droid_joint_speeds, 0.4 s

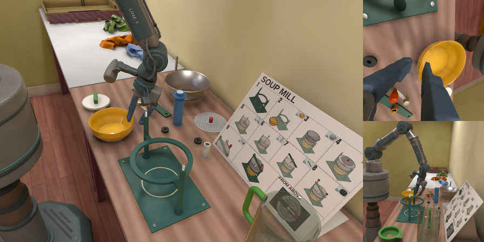R joints 42 50 105 6 43 -82, 382 -292 855, -19 26 -95, -55 77 32, 27. Torso joints 256. Camera -125 -855 1413, 66 45 -60, 61 -79 8

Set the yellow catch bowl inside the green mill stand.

[0.00, 0.16, -0.01, 0.02, -0.15, -0.02, 0.70, 0.000]
